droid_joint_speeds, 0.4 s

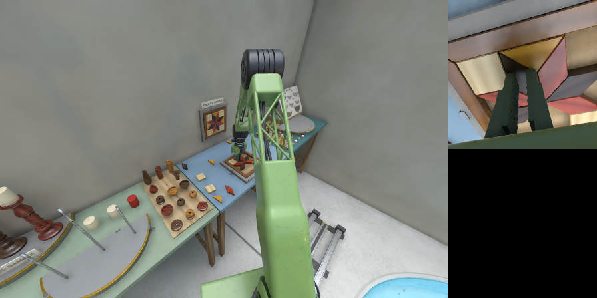R joints 7 42 108 0 29 -37, 818 -100 24, 0 0 -100, 50 -86 0, 12. Torso joints 554. Base. Head -12 36. Camera 25 176 721, 79 -17 -58, -21 -98 0

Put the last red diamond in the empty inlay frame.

[-0.01, -0.07, 0.03, 0.01, 0.04, -0.02, 0.88, 0.000, 0.000, 0.000, 0.000, 0.00, 0.00]
